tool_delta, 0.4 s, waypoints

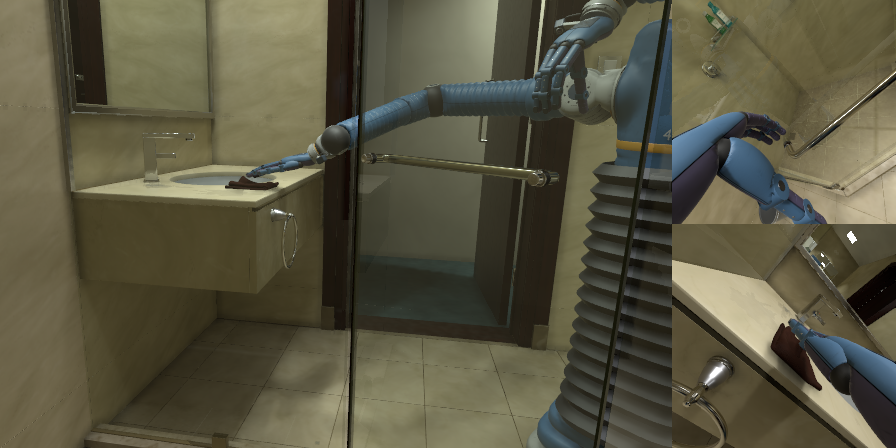R -156 218 1419, -29 96 6, -93 -29 20, 31, tips 62 120 84, 27 161 111, 4 172 117, -18 159 117. L 402 -41 846, 0 100 0, 81 0 58, 116, tips 15 27 139, 23 -111 142, 6 -111 142, -10 -112 137. Camera 976, 1 21 98, 100 -2 0

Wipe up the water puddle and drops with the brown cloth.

R502492527498500498499t501500500i500500500m500500500r499504495 L500500500500500500500
